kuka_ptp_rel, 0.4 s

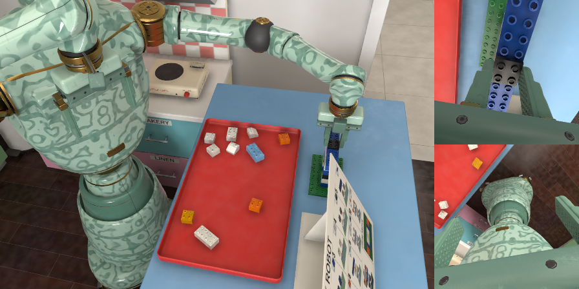R joints 143 23 -94 93 -94 126 -152, 404 -78 473, 0 0 -100, 0 -100 0, 110. L joints 90 46 -79 53 -132 108 96, 603 446 154, 0 -1 -100, 82 57 0, 31. Torso joints 286. Base. Camera 978 -265 964, -54 43 -73, 67 74 -6

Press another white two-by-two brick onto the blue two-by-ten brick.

R: PTP_REL {A1 -0.01, A2 0.08, A3 0.03, A4 0.12, A5 0.01, A6 -0.03, A7 0.06}
L: PTP_REL {A1 0.13, A2 0.17, A3 -0.13, A4 0.47, A5 -0.18, A6 0.18, A7 0.23}
L: GRIP(43.6)
